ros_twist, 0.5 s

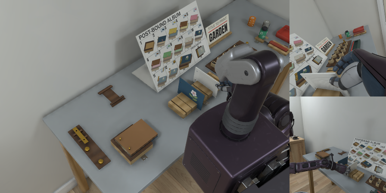R 437 -408 905, 90 16 -40, 18 -98 1, 14, tips 13 26 104, 18 52 105, 4 53 105, -10 53 102, -23 55 92. Base. Camera -155 359 1895, 55 -34 -77, -53 -85 0

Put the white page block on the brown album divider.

twist: {linear: {x: 0.019, y: 0.003, z: -0.008}, angular: {x: 0.00, y: 0.00, z: 0.00}}
gripper: {position: 0.009}
thumb: {thumb_x: 0.000, thumb_y: 0.008, thumb_z: 0.000}
index: {index_x: 0.000, index_y: -0.008, index_z: 0.000}
middle: {middle_x: -0.001, middle_y: -0.011, middle_z: 0.000}
ring: {ring_x: 0.000, ring_y: -0.009, ring_z: 0.000}
little: {little_x: 0.000, little_y: -0.010, little_z: 0.000}
cmd_vel: {linear: {x: 0.000, y: 0.000}, angular: {z: 0.000}}
